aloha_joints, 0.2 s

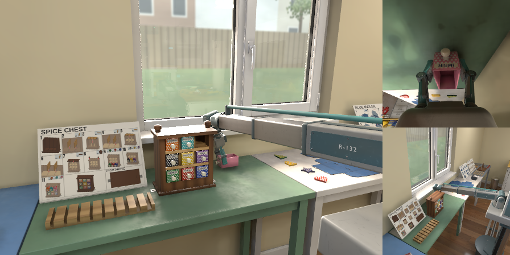R joints -10 86 210 210 -15 -88 -81, 918 89 844, 1 -26 -97, 100 3 0, 53. Torso joints 640. Base. Camera -250 652 1318, 92 -31 -23, -32 -95 0
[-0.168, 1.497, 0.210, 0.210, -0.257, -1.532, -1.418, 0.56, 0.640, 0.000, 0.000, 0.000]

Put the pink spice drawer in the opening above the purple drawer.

[-0.176, 1.545, 0.190, 0.190, -0.259, -1.559, -1.506, 0.46, 0.640, 0.000, 0.000, 0.000]
